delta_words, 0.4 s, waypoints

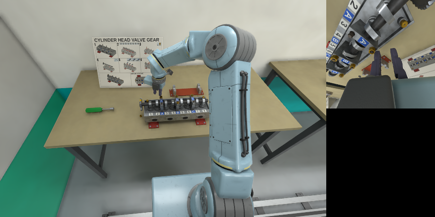R -20 529 553, 0 100 0, -90 0 44, 21. Base. Camera 674, 0 76 64, 100 0 0

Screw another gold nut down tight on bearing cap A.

R right 15 down 1 near 5 tipaway 0 B500500500
